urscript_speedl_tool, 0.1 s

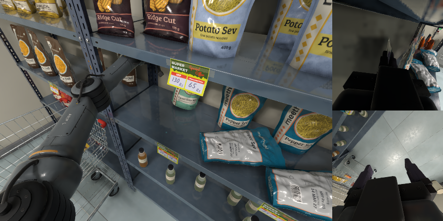R 238 288 -61, 0 100 0, 45 0 -89, 94. L 107 295 747, 100 3 -2, -2 1 -100, 6. Base. Head 63 40. Camera 577, 0 64 77, 100 0 0

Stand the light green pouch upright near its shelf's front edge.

speedl(in_tool([0.000, 0.000, 0.000, 0.00, 0.00, 0.00]), a=5) # right
rq_move(0) # right
speedl(in_tool([0.095, 0.087, -0.046, -0.06, 0.28, 0.10]), a=5) # left
rq_move(248) # left
set_base([0.000, 0.000, 0.00])
set_head([0.00, 0.00])
